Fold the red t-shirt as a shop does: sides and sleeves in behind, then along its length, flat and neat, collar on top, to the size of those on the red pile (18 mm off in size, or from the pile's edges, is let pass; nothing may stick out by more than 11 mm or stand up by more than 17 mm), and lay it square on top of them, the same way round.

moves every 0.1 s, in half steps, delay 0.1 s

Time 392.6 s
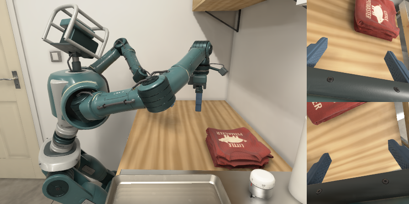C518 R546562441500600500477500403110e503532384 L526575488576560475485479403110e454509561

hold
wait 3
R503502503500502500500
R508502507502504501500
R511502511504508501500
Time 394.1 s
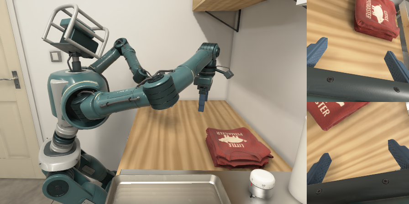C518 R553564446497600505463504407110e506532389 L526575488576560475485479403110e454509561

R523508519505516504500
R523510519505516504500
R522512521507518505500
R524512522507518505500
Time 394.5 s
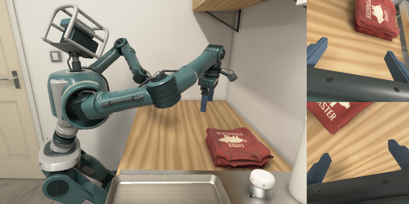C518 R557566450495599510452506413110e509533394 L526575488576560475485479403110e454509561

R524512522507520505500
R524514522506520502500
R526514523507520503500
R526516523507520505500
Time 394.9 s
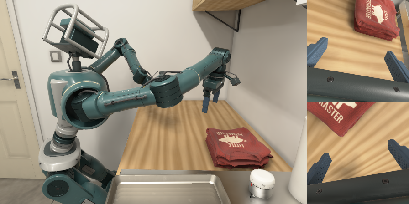C518 R562569454494599515439509421110e511534398 L526575488576560475485479403110e454509561

R526516523507522505500
R525516524507522505500
R525518524509522505500
R525520524509524505500
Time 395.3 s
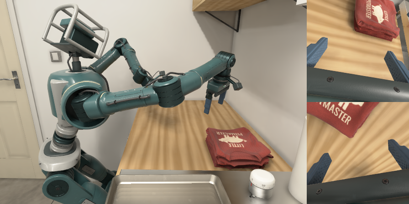C518 R568572459494598521427510432110e513536403 L526575488576560475485479403110e454509561

R523520524507524505500
R524518522507524505500
R524520522509524505500
R523522524509524505500
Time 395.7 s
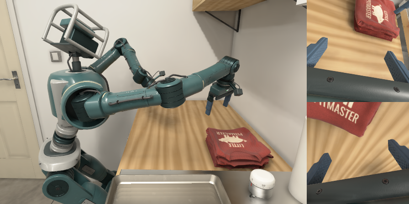C518 R573576464494596527416510446110e515539408 L526575488576560475485479403110e454509561

R523522524509524505500
R521522523509524505500
R522522521507524505500
R520522520507524505500
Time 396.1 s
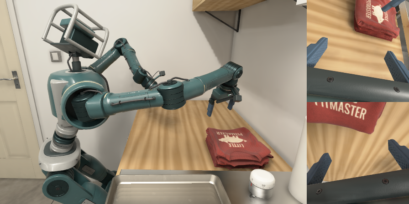C518 R578581469496594534408510463110e516542412 L526575488576560475485479403110e454509561

R520522520509524505500
R520522520509524505500
R518524520507522505500
R516524519507520505500
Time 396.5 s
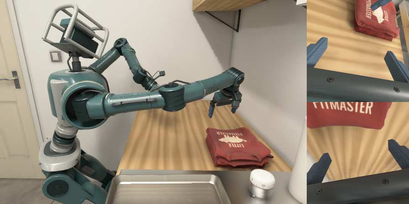C518 R583586473499592540402508481110e517545416 L526575488576560475485479403110e454509561

R514524518505516504500
R514526518505510504500
R514526518503508503500
R513528518502508505500
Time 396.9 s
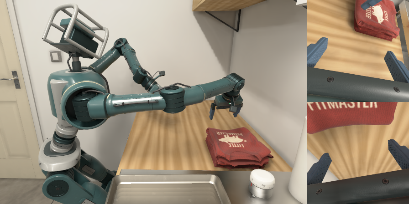C518 R586591477501590544400505493110e518548420 L526575488576560475485479403110e454509561

R511528515503510503500
R510528512503510503500
R509526510503508503500
R508524507503506503500
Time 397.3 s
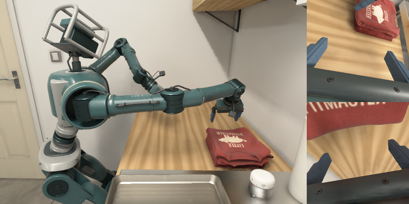C518 R588597480502589545400502500110e518551426 L526575488576560475485479403110e454509561

R505522504501506503500
R504520501
R502518501
R502516501
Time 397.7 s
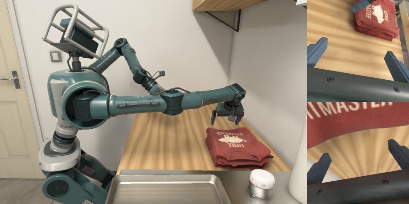C518 R589602481502589546400500504110e518554430 L526575488576560475485479403110e454509561

R503516499
R501514498
R501514498
R501512496
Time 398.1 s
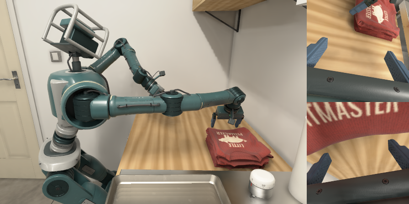C518 R590606481502589546400500503110e518556431 L526575488576560475485479403110e454509561

R501510498
R501510498
R500510500
R500508500
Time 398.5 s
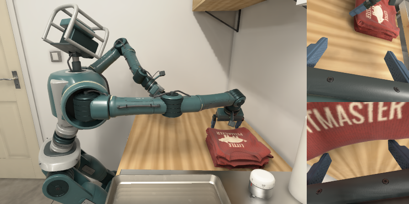C518 R590608480502589546400500503110e518557431 L526575488576560475485479403110e454509561

R501506498
hold
hold
hold
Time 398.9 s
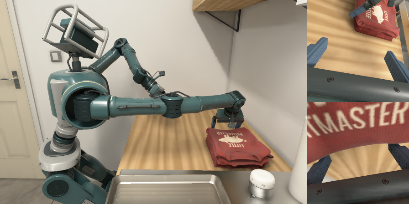C518 R590609480502589546400500503110e518558431 L526575488576560475485479403110e454509561

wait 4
R499500497
R500500496502500501500
R500500496
R499500497
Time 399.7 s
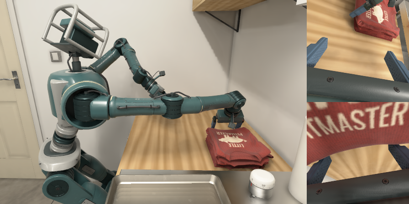C518 R590609480502588547400500504110e518558430 L526575488576560475485479403110e454509561

R499500497
R500500496
R500500494
R500500494
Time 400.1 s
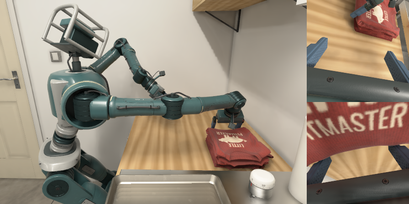C518 R590609479501588547400500503110e518558428 L526575488576560475485479403110e454509561

R500500494
R500500494
R500500496
R500500496
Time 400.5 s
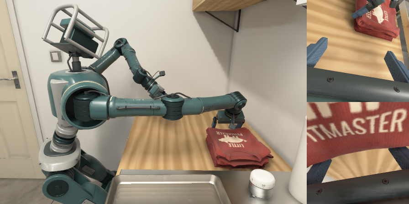C518 R590609478502588547400500503110e518558427 L526575488576560475485479403110e454509561

R500500496
R500500494
R500500496
R500500496
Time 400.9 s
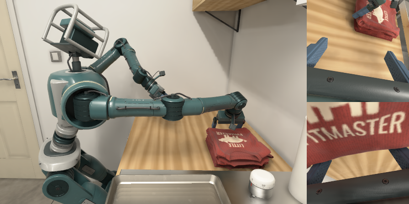C518 R590609477502588547400500503110e518558426 L526575488576560475485479403110e454509561

R500500496
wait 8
R501500498
hold
R500500496
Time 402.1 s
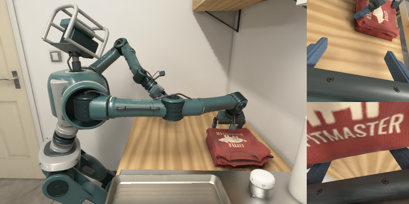C518 R590609476502588547400500503110e518558424 L526575488576560475485479403110e454509561

R500500496
R500500494
hold
R500502496
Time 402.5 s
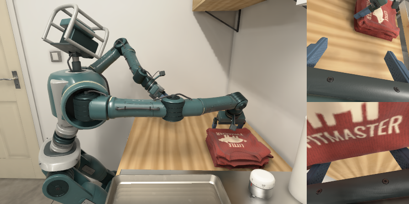C518 R589609475501588547400500503110e518558424 L526575488576560475485479403110e454509561

R500502496
hold
hold
R501502498
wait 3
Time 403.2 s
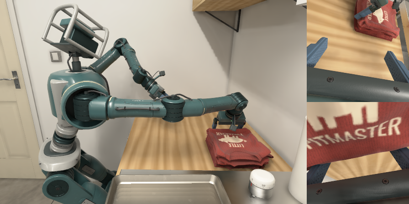C518 R589609474501588547400500503110e518558423 L526575488576560475485479403110e454509561

hold
R502500501 L501502498
R501500503 L501504498
R502500505 L501506496
L502508494
R500500504 L503508493
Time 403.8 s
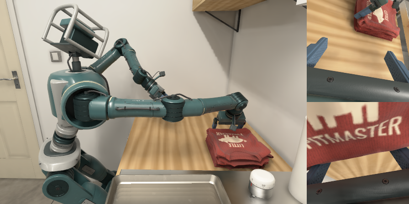C518 R589609475501588547400500503110e518558424 L526575487576560475485479403110e455509561

R500498504500498500500 L505510491
R502496507 L505512491
R501496509 L504514491
R500496506 L504514489
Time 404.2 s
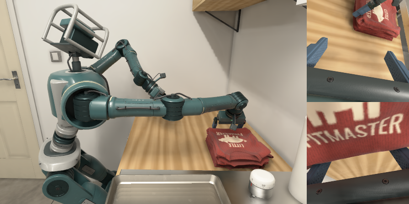C518 R590609476501588547400500503110e518557426 L527578486576560475485479403110e457511560

R500494504 L505514487
R500494504 L505516487
R500492506 L505516487
R500488504 L507516488
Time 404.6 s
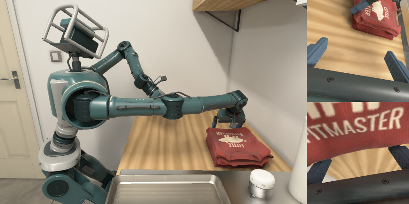C518 R590608477501588547400500503110e518557427 L528581483576560475485479403110e460513557

R499484504 L506518485e513508482
R499482504 L506520485
R499478502 L506518485
R499476502 L506518485
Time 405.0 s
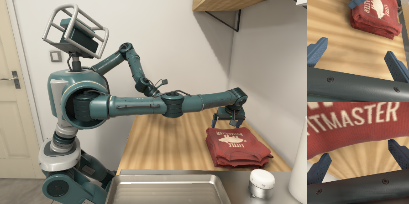C518 R590605478501588547400500503110e518555428 L529585480576560475485479403110e463516554

R499478502498500499500 L506518485
R499478497496500500500 L506520485
R499478497494500500500 L508518486
R500480494494500500500 L505518487
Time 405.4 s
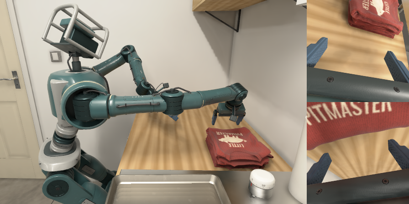C518 R589600478501589546400500503110e518553428 L530589477576560475485479403110e466519551

R499482491494500500500 L505516487
R500482489494500500500 L505516487
R499482487493500502500 L505516487
R499484487493500502500 L504514489
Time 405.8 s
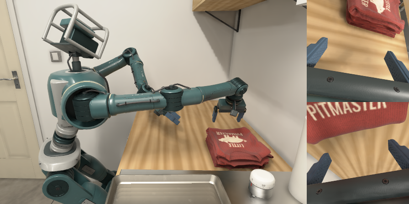C518 R589595476501591542400500503110e518550429 L532592474576560475485479403110e468523549

R500484489494500500500 L505514491e505506487
R500486487494500500500 L504512491
R499488487 L504510491
R498488489496500500500 L503508493
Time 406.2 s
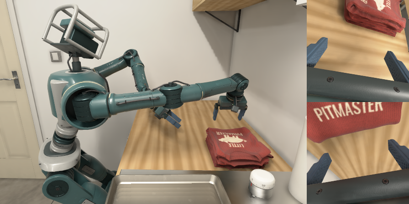C518 R589592474501593537400500503110e517548431 L532595472576560475485479403110e470524546

R500490487496500499500 L502508494
R499490491496500499500 L502506494
R500494494 L501506496
R499496497
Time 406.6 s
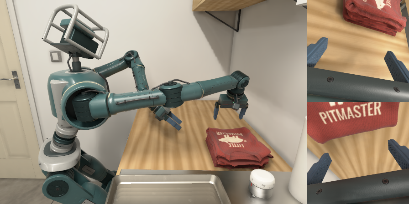C518 R589590471501594535400500503110e517546429 L533597470576560475485479403110e471526545

hold
hold
hold
R501502503500500500497
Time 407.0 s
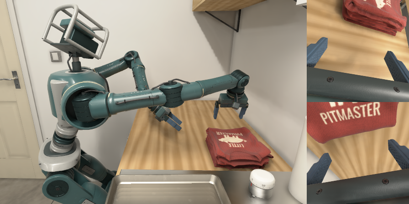C518 R589589471501594534400500503110e517546428 L533597470576560475485479403110e471526544

R500504506502500501500
R498506510502500501493
R500508511502500501490
R500508513504500500500
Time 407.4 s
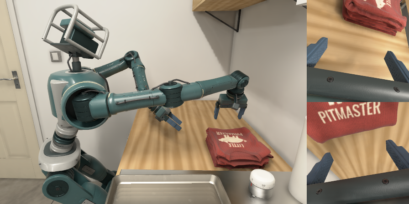C518 R589590472501594535400500503098e517546429 L533597470576560475485479403110e471526544

R500508513504500500494
R500508511504500500500
R499510515504500500492
R499512515506500500500
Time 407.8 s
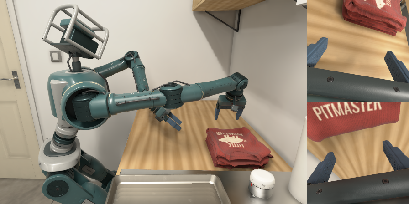C518 R589592475501592538400500503087e517547429 L533597470576560475485479403110e471526544

R500514513506500500492
R500514513506500500500
R500514513506500500492
R500516511506500500500
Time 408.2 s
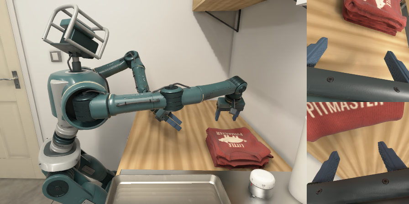C518 R589595478501591542400500503070e518550429 L533597470576560475485479403110e471526544

R500516511506500500492
R501516509504500500500
R502516507504500500493
R500518504
